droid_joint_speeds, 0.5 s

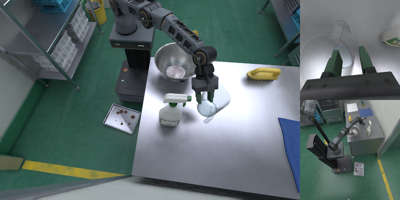R joints -45 70 27 -20 50 -141, 627 492 983, 58 20 -79, 26 -96 -6, 40. Torso joints 500. Camera 941 307 1551, -45 -9 -89, -13 99 -4

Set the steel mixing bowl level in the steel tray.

[-0.01, -0.15, 0.21, -0.03, -0.05, 0.04, 0.47, 0.000]
